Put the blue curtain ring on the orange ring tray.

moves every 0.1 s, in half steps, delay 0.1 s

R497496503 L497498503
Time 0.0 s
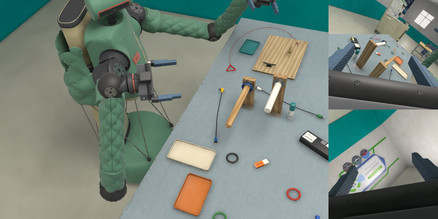C548 R493697455599507509494463593110e412813429 L595742600505507400406467493110e542840708

R499496504
R503498505
R508500510498498501500
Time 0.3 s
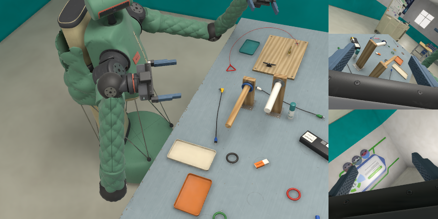C548 R494697456599507509494463593110e412813429 L595742601505507400406467493110e542840708

R513502513496498501500e508502502 L500496502
R521502517493496502500e512500501
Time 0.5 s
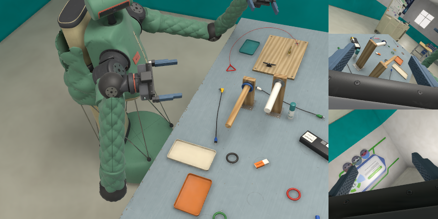C548 R495698456599508509494464593110e412813429 L595742601505507400406467493110e542840708

R527504523491496502500e518500500
R534506529491494504500e515498499
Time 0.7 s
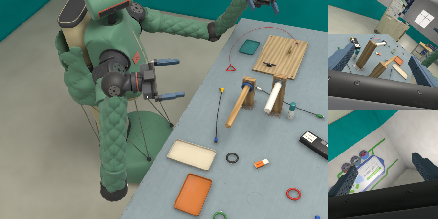C548 R497698458599508510493466594110e413812429 L595742600505507400406467493110e542840708

R540510532489494503500e518496500
R543512535486494505500e520494501
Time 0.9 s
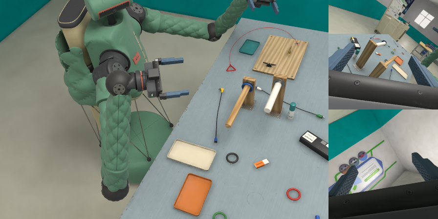C548 R502700461599511512491470595110e415811429 L595742600505507400406466493110e542840708

R550516541486492505500e523496499
R553516546485490504500e525492500
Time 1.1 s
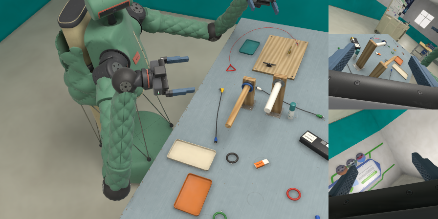C548 R507702464598513514490474596110e417810429 L595742600505507400406466493110e542840708

R556522551482490506500e527492500
R559526555480488507500e529488501
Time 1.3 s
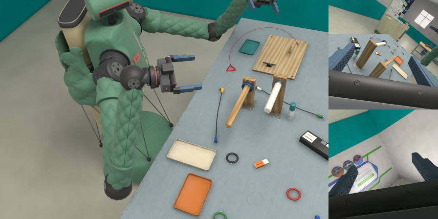C548 R513704469597516517487480597110e420808428 L595742600505507400406466493110e542840708

R562530560480488507500e529488501
R561532562480488505500e529488501
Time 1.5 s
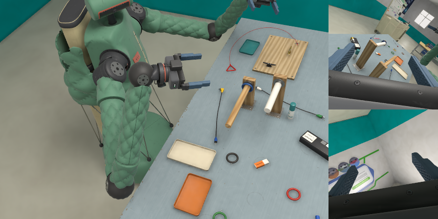C548 R519707475596520519483487598110e422806428 L595742600505507400406467493110e542840708

R559534564478486505500e529488501
R560540568478486507500
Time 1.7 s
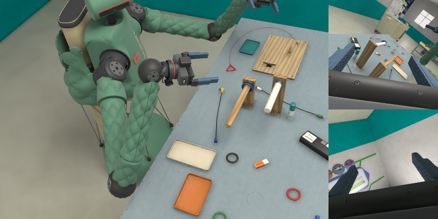C548 R526711481595524522479493598110e425804428 L595742600505507400406467493110e542840708

R559544570476486506500e531484501
R559548572476484506500e532480504
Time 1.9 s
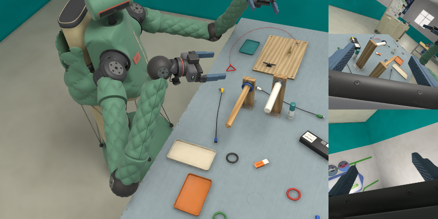C548 R531714486593527524476499597110e426803428 L595742600505507400406467493110e542840708

R555552569475484508500e532478504
R551556570473484508500e527478500
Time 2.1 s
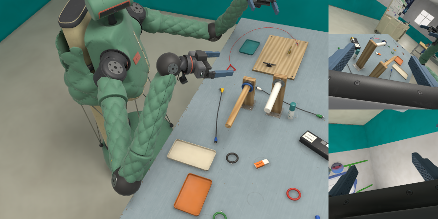C548 R539721495591533527469509595110e430799428 L595742600505507400406466493110e542839708

R547560569474484506500e526480502
R544564566474484506500e524480502
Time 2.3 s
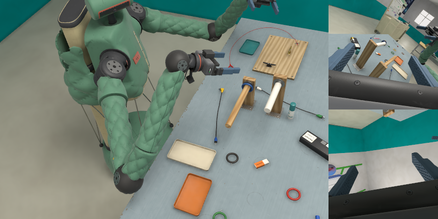C548 R544728502588538528463517592110e432796428 L595742600505507400406467493110e542840708

R542566564475484508500e526478502
R535568560475484508500e522478501
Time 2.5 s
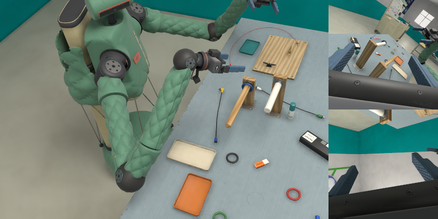C548 R549735509585543529458524587110e435793428 L595742600505507400406467493110e542840708

R531570557475482508500e520478501
R527570552476484506500e520478503
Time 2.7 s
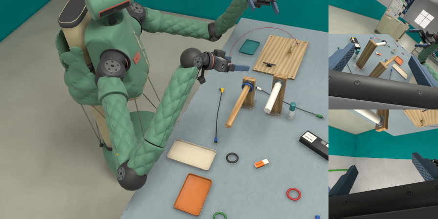C548 R553742515582548530452531582110e436790428 L595742600505507400406467493110e542840708

R524572547478484507500e518480502
R518572544478484507500e519478505
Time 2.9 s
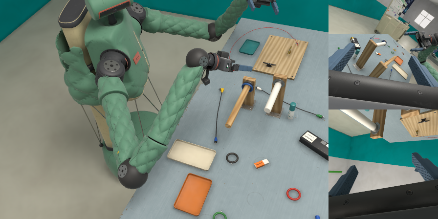C548 R556748519580552530448535578110e437789428 L595742600505507400406467493110e542840708

R515572539478484507500e514478501
R512568534480486507500e514478501
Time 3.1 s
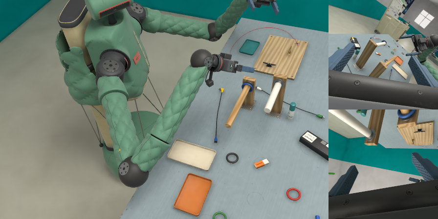C548 R558758524576557530441541570110e439784429 L595742600505507400406467493110e542840708

R507566529480486507500e516478504
R504564526482486508500e516484504
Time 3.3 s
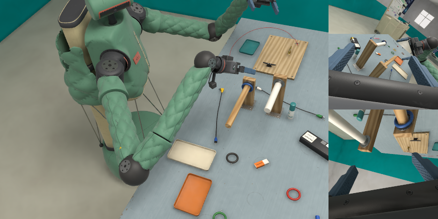C548 R560766527573561530437544564110e440782429 L595742600505507400406467493110e542839708

R501560521484488506500e512484503
R500556516485490504500e508480502
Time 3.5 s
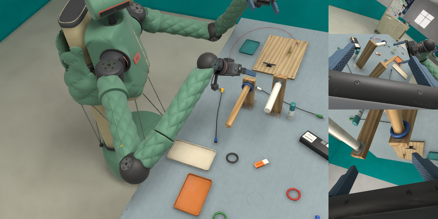C548 R560771529571564529434546559110e440781429 L595742600505507400406467493110e542840708

R499550514485490504500e512486503
R497544512488490505500e510486502
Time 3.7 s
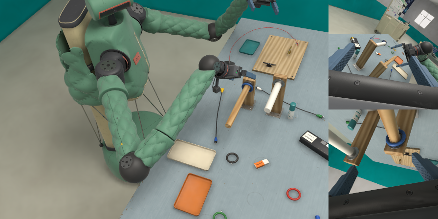C548 R561779531568568528430549553110e440777429 L595742600505507400406466493110e542839708

R498544510490492506500e512492503
R497534505491494504500e510490502
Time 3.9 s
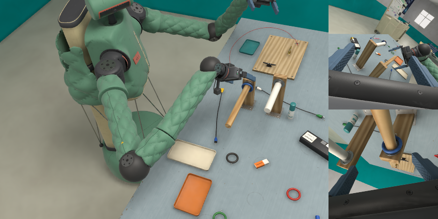C548 R561783532566570527428549549110e440777429 L595742600505507400406467493110e542840708

R495532505491494504500e510492502 Le499502496
R495524505493494502500e507492504
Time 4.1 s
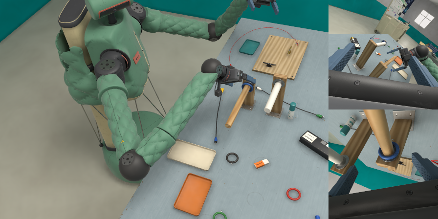C548 R560788532564572526426550545110e440775429 L595742600505507400406466493110e542839708

R497518505495496503500e510498502
R497510503496498501500e508498502
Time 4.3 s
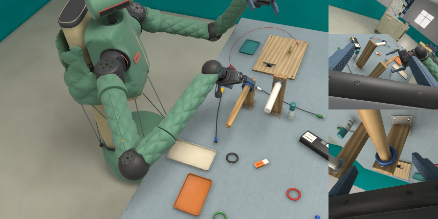C548 R560790532563573526425550543110e440774429 L595742600505507400406467493110e542839708

R498506501
hold
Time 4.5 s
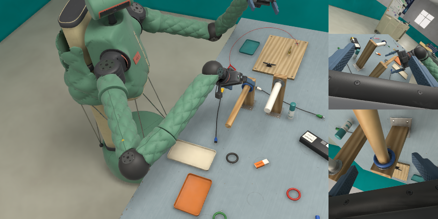C548 R560792532562574525424550541110e440774429 L595742600505507400406467493110e542840708

hold
hold
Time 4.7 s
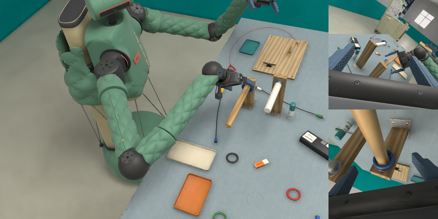C548 R560792532562574525424550541110e440774429 L595742600505507400406467493110e542839708

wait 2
R497494503
R497492505
